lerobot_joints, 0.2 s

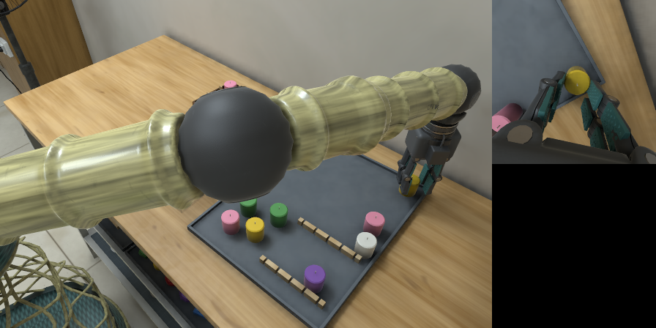R joints 115 38 37 60 -53 -72 -47, 926 -510 59, 0 0 -100, 80 -60 0, 36. Torso joints 539. Base. Camera 307 -778 675, 40 60 -69, 81 -58 -3
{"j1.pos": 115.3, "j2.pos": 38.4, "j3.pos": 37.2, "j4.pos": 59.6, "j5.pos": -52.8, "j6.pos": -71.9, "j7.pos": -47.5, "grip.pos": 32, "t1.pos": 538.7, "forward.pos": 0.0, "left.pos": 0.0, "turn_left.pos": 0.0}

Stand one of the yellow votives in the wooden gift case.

{"j1.pos": 115.3, "j2.pos": 38.4, "j3.pos": 37.2, "j4.pos": 59.6, "j5.pos": -52.8, "j6.pos": -71.9, "j7.pos": -47.5, "grip.pos": 0, "t1.pos": 538.7, "forward.pos": 0.2, "left.pos": 0.1, "turn_left.pos": 0.0}
